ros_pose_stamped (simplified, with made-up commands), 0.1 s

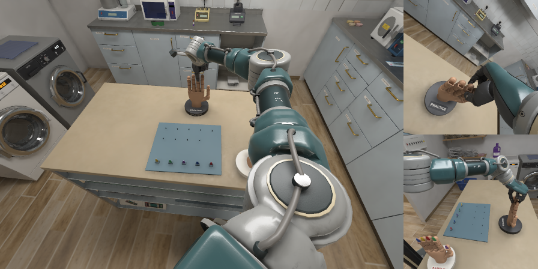R 630 -594 224, 2 -4 -100, 60 -80 4, 10, tips 13 28 124, 15 61 125, 6 44 63, -10 42 56, -22 41 51. Base. Camera 105 -61 716, 41 -44 -80, -73 -68 0
pose: {position: {x: 0.6297, y: -0.5939, z: 0.2237}, orientation: {x: 0.949, y: 0.314, z: 0.003, w: 0.021}}
gripper: {position: 0.0102}
thumb: {thumb_x: 0.0133, thumb_y: 0.0277, thumb_z: 0.1241}
index: {index_x: 0.0154, index_y: 0.0614, index_z: 0.1253}
middle: {middle_x: 0.0062, middle_y: 0.0442, middle_z: 0.0634}
ring: {ring_x: -0.0099, ring_y: 0.0422, ring_z: 0.0562}
little: {little_x: -0.0220, little_y: 0.0411, little_z: 0.0511}
base: {forward: 0.0000, left: 0.0000, turn_left: 0.000}

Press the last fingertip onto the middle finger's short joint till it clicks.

pose: {position: {x: 0.6293, y: -0.5936, z: 0.2232}, orientation: {x: 0.949, y: 0.314, z: 0.003, w: 0.022}}
gripper: {position: 0.0157}
thumb: {thumb_x: 0.0143, thumb_y: 0.0237, thumb_z: 0.1241}
index: {index_x: 0.0154, index_y: 0.0674, index_z: 0.1253}
middle: {middle_x: 0.0062, middle_y: 0.0442, middle_z: 0.0654}
ring: {ring_x: -0.0099, ring_y: 0.0422, ring_z: 0.0592}
little: {little_x: -0.0220, little_y: 0.0411, little_z: 0.0531}
base: {forward: 0.0000, left: -0.0001, turn_left: 0.000}
